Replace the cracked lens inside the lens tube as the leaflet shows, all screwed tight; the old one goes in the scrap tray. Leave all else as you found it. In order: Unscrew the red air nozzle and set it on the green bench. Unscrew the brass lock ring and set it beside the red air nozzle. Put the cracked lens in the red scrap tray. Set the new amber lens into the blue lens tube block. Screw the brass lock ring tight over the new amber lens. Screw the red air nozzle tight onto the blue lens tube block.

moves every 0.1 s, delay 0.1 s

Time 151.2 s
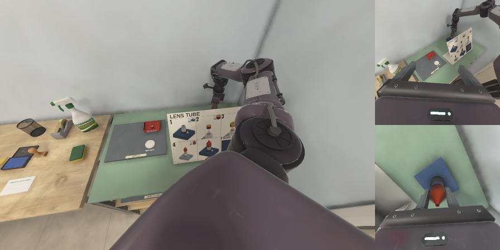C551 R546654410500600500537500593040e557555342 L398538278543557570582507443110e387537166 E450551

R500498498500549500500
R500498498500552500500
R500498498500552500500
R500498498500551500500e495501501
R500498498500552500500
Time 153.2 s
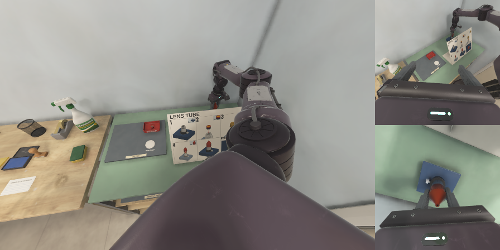C551 R546655411500600500410500457040e557563341 L398538278543557570582508443110e386538166 E450551

R500499499500552500500
R500499499500550500500
R500498499500534500500
R500498499500513500500
hold
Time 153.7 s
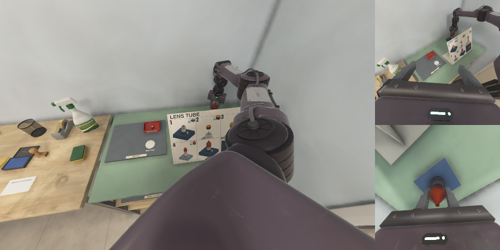C551 R546656411500600499410500543040e556565341 L398539278543557570582508443110e387538166 E450551

hold
R500499498500500500500
hold
hold
hold
R500499498500500500500
hold
hold
hold
R500499498500500500510
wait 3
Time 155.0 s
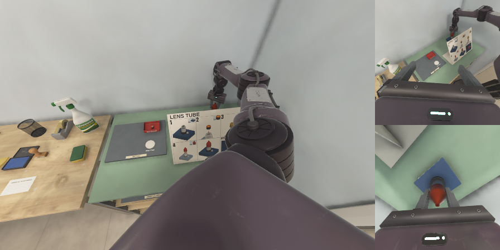C551 R546656411500600499411500546040e556565341 L398539278543557570582508443110e386538166 E450551

hold
hold
R500498497500497500500
R501498498501479500500
R501498498501459500500
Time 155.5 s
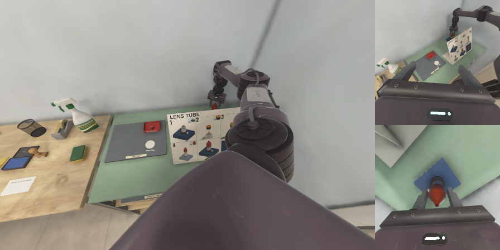C551 R546656410500600499410500544050e556565341 L398539278543557570582507443110e387538166 E450551

R500498498500450500500
R500499498500448500500
R500499498500448500500
R500499498500448500500
R500498498500448500500
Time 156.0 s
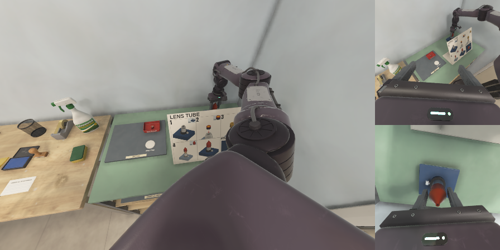C551 R547656411500600500410500456050e557564341 L398539278543557570582507443110e387538166 E450551

R500498498500449500500
R500499498500448500500
R500499498501448500500
R500499498501448500500
R501498498500449500500
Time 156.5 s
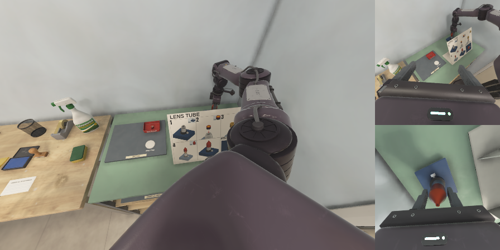C551 R546656411500600500489500401050e557562341 L398539278543557570582507443110e387538166 E450551

R500498498500449500500e496495501
R500499498500448500500
R500499498500448500500
R500499498500448500500
R500498498501448500500
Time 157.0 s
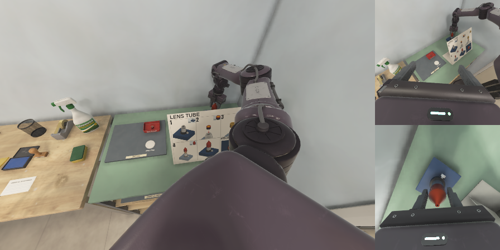C551 R547656411500600500578500437050e557560342 L398539278543557570582508443110e387538166 E450551

R500499498501448500500
R500499498500449500500
R500499498500449500500
R500498499500448500500
R500498498500448500500
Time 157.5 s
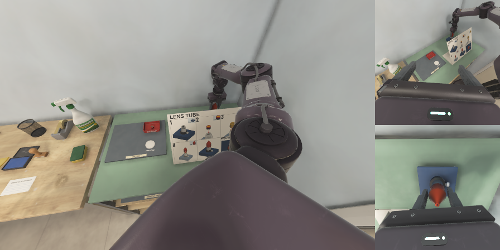C551 R546656411500600500595500531050e557558342 L398539278543557570582508443110e386538166 E450551

R500498498500448500500
R501499498500451500500e495496501
R500499498500469500500
R499498498500489500500
R500499498500498500500
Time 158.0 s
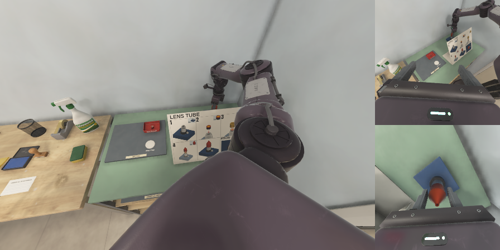C551 R546655411500600500537500593050e557556342 L398539278543557570582508443110e387538166 E450551

hold
R501499498500500500460
R500498498500500500460
R500498498500501500460
R500499498500501500460
